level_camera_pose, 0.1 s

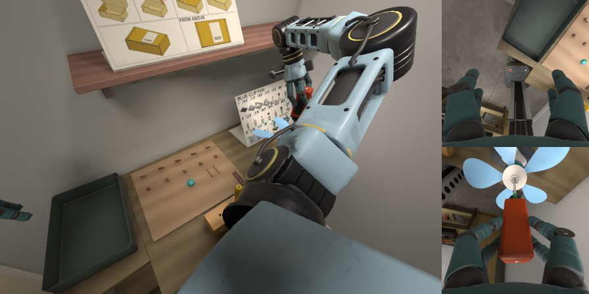R 292 319 561, 42 87 -25, 53 -1 85, 35, tips 19 -25 130, 19 26 131, -19 26 131, -19 -25 131. L -427 328 91, 0 100 0, 47 0 88, 112, tips 19 66 131, 19 -66 131, -19 -66 131, -19 66 131. Base. Head -62 45. Camera 1534, 0 71 71, 100 0 0
R573580390542587475553499585035t500500500i500500500m500500500r500500500 L393582273500600500547500588112t500500500i500500500m500500500r500500500 B500500500 E500500

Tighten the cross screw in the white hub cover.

R573580390542587475553499585020t500532484i500450467m500450466r500548468 L393582272
